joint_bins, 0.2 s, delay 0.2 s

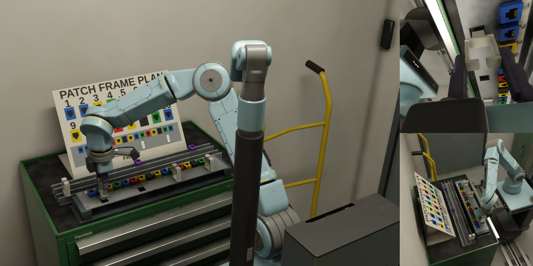R joints -1 35 55 99 -52 75 -45, 451 303 105, 0 -1 -100, 100 -1 0, 37. Torso joints 543. Base. Camera -706 669 886, 77 -45 -46, -50 -87 1

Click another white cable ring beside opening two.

127 131 126 132 127 121 133 0 128 128 128 128
